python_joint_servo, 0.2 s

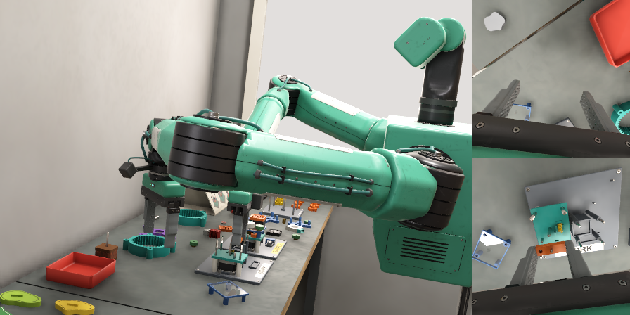R joints 108 21 -110 117 -81 71 92, 449 -28 94, 0 0 -100, 0 -100 0, 42. L joints 99 39 -99 103 96 -85 -69, 578 163 128, 0 0 -100, 74 -67 0, 90. Torso joints 560. Base. Camera 156 1282 493, 23 -96 -15, -96 -25 10
right.servo_j([1.877, 0.371, -1.928, 2.046, -1.419, 1.234, 1.599])
right.gripper.move(0.042)
left.servo_j([1.733, 0.674, -1.728, 1.797, 1.679, -1.484, -1.201])
left.gripper.move(0.090)
torso.move(0.560)
base.move(0.000, 0.000, 0.000)

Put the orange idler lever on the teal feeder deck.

right.servo_j([1.868, 0.369, -1.935, 2.045, -1.431, 1.227, 1.603])
right.gripper.move(0.038)
base.move(0.000, 0.000, 0.001)
